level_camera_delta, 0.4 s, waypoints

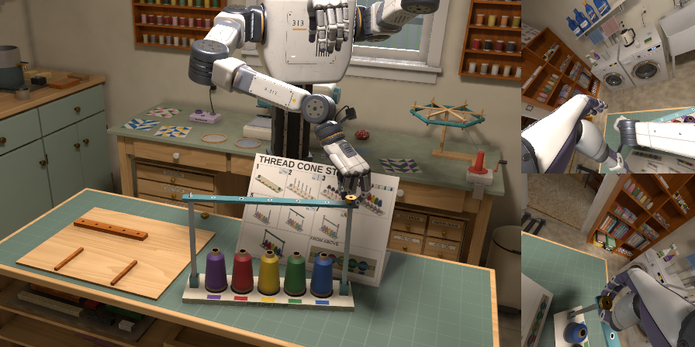R 225 549 1119, 0 100 0, 68 0 -73, 19, tips 15 30 124, 24 63 125, 6 64 125, -10 40 62, -21 40 56. L 135 205 1213, 0 100 0, -16 0 99, 96, tips 15 12 123, 21 -106 124, 4 -106 125, -13 -107 122, -28 -104 102. Base. Camera 840, 1 40 92, 100 -2 0

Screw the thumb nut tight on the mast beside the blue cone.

R502500499500583500485t503514496i498492498m500493498r500500496l500500497 L500500500 B500500500
